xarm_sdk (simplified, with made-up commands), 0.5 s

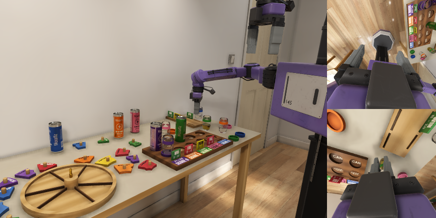R 334 -546 107, 0 1 -100, -49 -87 -1, 15. L 411 102 476, 0 0 -100, 0 -100 0, 94. Base. Camera 872 734 466, -24 -94 -25, -97 24 4
right.set_servo_cartesian([333.9, -545.8, 107.5, -179.7, 0.2, -29.6])
right.set_gripper_position(135)
left.set_servo_cartesian([411.3, 101.6, 475.8, 180.0, -0.1, 0.1])
left.set_gripper_position(850)
base.move(0.0, 0.0, 0.0)

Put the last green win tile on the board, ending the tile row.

right.set_servo_cartesian([318.1, -662.3, 106.2, -180.0, 0.0, -53.2])
left.set_servo_cartesian([411.4, 101.8, 475.7, 180.0, -0.1, 0.1])
